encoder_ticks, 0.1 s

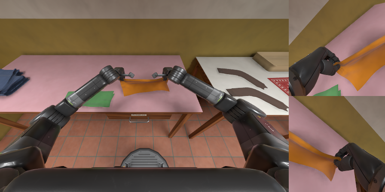R joints 57 34 -63 100 21 -72 59, 585 -141 938, 24 0 -97, 97 0 24, 0, tips 15 46 122, 20 56 126, 4 54 124, -13 49 122, -27 52 109. L joints 50 33 -53 100 19 -73 52, 586 152 937, 24 0 -97, -97 0 -24, 0, tips 15 -43 122, 21 -56 126, 3 -52 125, -12 -47 122, -28 -49 110. Torso joints 327. Base. Head 0 52. Camera 77 0 1410, 60 0 -80, 0 -100 0
2697,2439,1337,3183,2282,1232,2722,0,15,46,122,20,56,126,4,54,124,-13,49,122,-27,52,109,2622,2419,1449,3182,2261,1220,2634,0,15,-43,122,21,-56,126,3,-52,125,-12,-47,122,-28,-49,110,327,0,0,2048,2048,2635

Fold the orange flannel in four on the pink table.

2700,2440,1339,3185,2242,1251,2733,0,20,73,106,20,35,116,5,46,120,-13,49,122,-27,52,109,2629,2423,1441,3186,2223,1247,2654,0,20,-73,105,19,-33,115,5,-43,120,-12,-47,122,-28,-49,110,328,0,0,2048,2049,2635
